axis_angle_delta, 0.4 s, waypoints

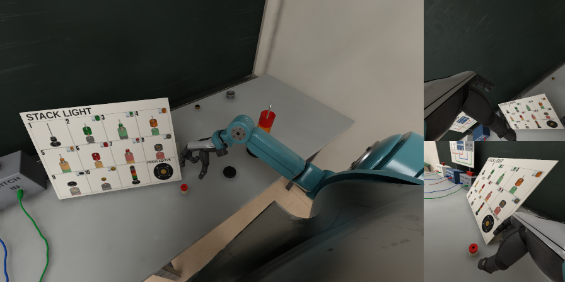R 409 -184 84, -15 48 -87, 96 29 0, 43, tips 15 7 125, 15 86 125, 7 44 74. L 398 -68 701, 12 0 -99, -99 0 -12, 96, tips 15 12 123, 21 -106 124, 4 -106 125. Base. Camera 123 -48 580, 52 -41 -75, -61 -79 0

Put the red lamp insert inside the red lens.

right position: -0.1 0.7 -0.9; rotation: -0.15 0.03 0.99 0.2; gripper: 3.5; thumb: 0.0 0.7 0.0; index: 0.0 -0.9 0.0; middle: 0.0 0.0 -0.1
left position: 0.0 0.0 0.0
